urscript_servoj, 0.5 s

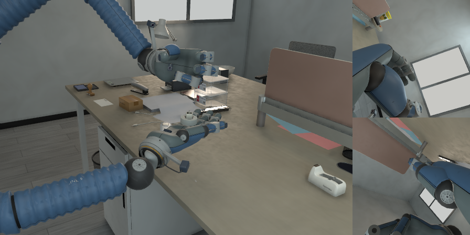R joints 56 -13 135 45 148 35 -111, 834 339 352, 17 53 83, 25 79 -55, 45, tips 92 165 119, 46 229 155, 8 245 162, -31 231 155. L joints 137 26 1 95 -78 64 132, 802 222 466, 9 -98 18, -99 -7 11, 64, tips 26 -30 198, 42 -119 200, 11 -120 199, -18 -64 106. Torso joints 179. Camera 968 -557 625, -21 91 -37, 97 23 2
servoj([0.9721, -0.2183, 2.3607, 0.7907, 2.5775, 0.6059, -1.9393]) # right
rq_move(180) # right
set_thumb([0.092, 0.165, 0.119]) # right
set_index([0.046, 0.229, 0.155]) # right
set_middle([0.008, 0.245, 0.162]) # right
set_ring([-0.031, 0.231, 0.155]) # right
servoj([2.3965, 0.4521, 0.0220, 1.6646, -1.3698, 1.1128, 2.3078]) # left
rq_move(149) # left
set_thumb([0.026, -0.030, 0.198]) # left
set_index([0.042, -0.119, 0.200]) # left
set_middle([0.011, -0.120, 0.199]) # left
set_ring([-0.018, -0.064, 0.106]) # left
set_torso([0.179])

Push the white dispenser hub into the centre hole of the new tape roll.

servoj([0.9718, -0.2188, 2.3619, 0.7900, 2.5779, 0.6071, -1.9406]) # right
servoj([2.3116, 0.5411, 0.1521, 1.7491, -1.1437, 1.1398, 2.3951]) # left
rq_move(150) # left
set_thumb([0.027, -0.029, 0.198]) # left
set_index([0.042, -0.120, 0.200]) # left
